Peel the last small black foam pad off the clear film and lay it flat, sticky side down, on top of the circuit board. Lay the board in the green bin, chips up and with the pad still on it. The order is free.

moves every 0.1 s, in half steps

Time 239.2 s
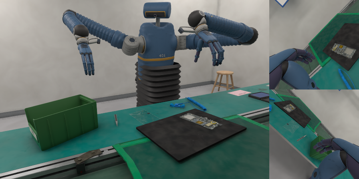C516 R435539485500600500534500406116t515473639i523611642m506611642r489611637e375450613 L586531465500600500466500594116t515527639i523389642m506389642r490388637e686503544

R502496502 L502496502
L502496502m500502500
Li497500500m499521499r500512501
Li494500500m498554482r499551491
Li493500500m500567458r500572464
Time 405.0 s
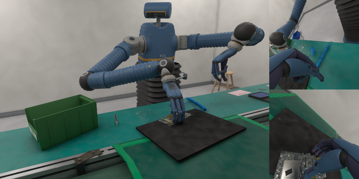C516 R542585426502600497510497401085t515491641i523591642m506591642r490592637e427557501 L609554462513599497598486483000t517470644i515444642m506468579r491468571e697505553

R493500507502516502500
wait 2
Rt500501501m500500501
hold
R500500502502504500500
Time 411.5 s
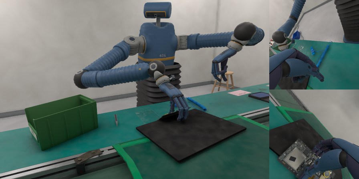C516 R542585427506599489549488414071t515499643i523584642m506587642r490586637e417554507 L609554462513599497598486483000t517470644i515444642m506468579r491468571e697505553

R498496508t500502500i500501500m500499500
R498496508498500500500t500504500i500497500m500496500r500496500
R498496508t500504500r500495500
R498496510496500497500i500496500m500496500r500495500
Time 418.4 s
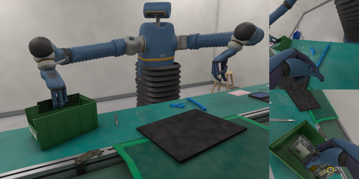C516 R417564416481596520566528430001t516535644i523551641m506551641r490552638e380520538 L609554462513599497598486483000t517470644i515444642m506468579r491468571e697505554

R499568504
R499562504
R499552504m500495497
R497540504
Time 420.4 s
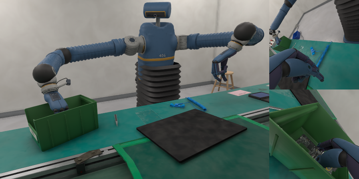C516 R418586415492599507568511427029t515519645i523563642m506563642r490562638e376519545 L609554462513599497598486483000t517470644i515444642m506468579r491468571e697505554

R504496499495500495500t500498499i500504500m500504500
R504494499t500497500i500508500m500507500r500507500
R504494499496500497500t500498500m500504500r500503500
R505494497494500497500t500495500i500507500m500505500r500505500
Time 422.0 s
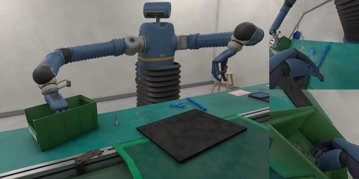C516 R421586411499600500568501427073t514498643i523585642m506586642r490586638e376519545 L609554462513599497598486483000t517470644i515444642m506468579r491468571e697505554

R499484504
R499472506
R499458504
R499448504
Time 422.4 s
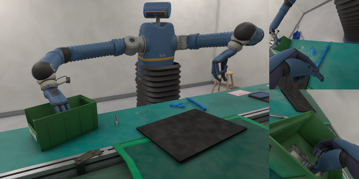C516 R421580412499600500568501427072t514498643i523585642m506586642r490586638e375518546 L609554462513599497598486483000t517470644i515444642m506468579r491468571e697505554

R500430502
R502412502
R502404502
R502402502
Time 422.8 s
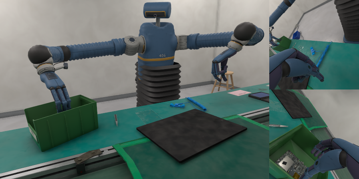C516 R421565412499600500568501427072t514498643i523585642m506586642r490586638e375516546 L609554462513599497598486483000t517470644i515444642m506468579r491468571e697505554

R502402502e507496485
R502406502
R502414502
R501430504
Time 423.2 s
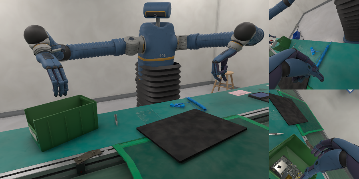C516 R421545412500600500568500427072t514498643i523585642m506586642r490586638e376514544 L609554462513599497598486483000t517470644i515444642m506468579r491468571e697505554

R501448504
R502462502
R502478502
hold
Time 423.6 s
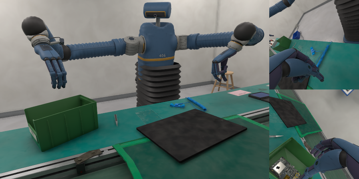C516 R421538412499600500568501427072t514498643i523585642m506586642r490586638e377515542 L609554462513599497598486483000t517470644i515444642m506468579r491468571e697505554

R502494502
hold
hold
hold
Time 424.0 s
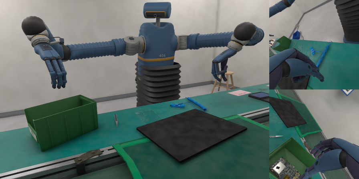C516 R421538412499600500568501427072t514498643i523585642m506586642r490586638e377515542 L609554462513599497598486483000t517470644i515444642m506468579r491468571e697505554

hold
hold
hold
hold
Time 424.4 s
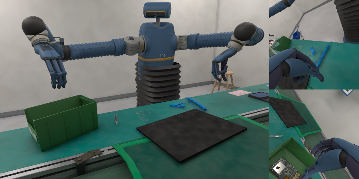C516 R421538412499600500568501427072t514498643i523585642m506586642r490586638e377515542 L609554462513599497598486483000t517470644i515444642m506468579r491468571e697505554

done
